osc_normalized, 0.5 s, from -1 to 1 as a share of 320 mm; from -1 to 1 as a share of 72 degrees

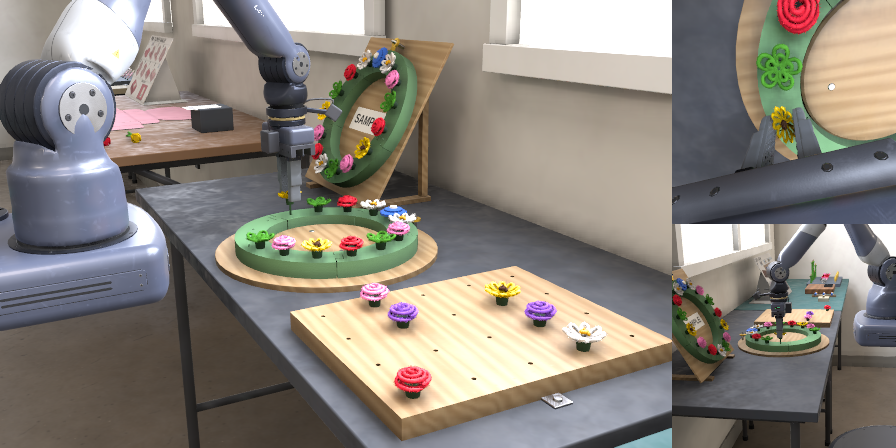R 441 182 75, 0 -1 -100, 10 -99 1, 22. Base. Camera -17 -1006 396, 40 87 -29, 91 -42 -2

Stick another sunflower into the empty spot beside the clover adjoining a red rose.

[-0.003, 0.000, -0.059, 0.000, 0.000, 0.000, 0.69, 0.000, 0.000, 0.000]
